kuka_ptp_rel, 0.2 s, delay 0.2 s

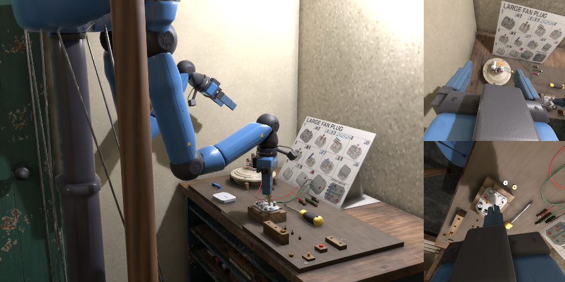R joints -11 7 103 0 -110 -124, 467 -142 113, 0 0 -100, 71 70 0, 2. L joints 7 2 142 6 -95 -5, 513 249 348, 77 0 -64, 0 -100 0, 94. Torso joints 832. Base. Camera -318 -1448 638, 40 89 -23, 91 -41 -2

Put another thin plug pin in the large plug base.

R: PTP_REL {A1 0.07, A2 -0.02, A3 -0.43, A4 0.03, A5 0.45, A6 -0.06}
R: GRIP(0.0)
L: PTP_REL {A1 -0.11, A2 0.03, A3 -0.02, A4 -0.10, A5 -0.01, A6 0.05}
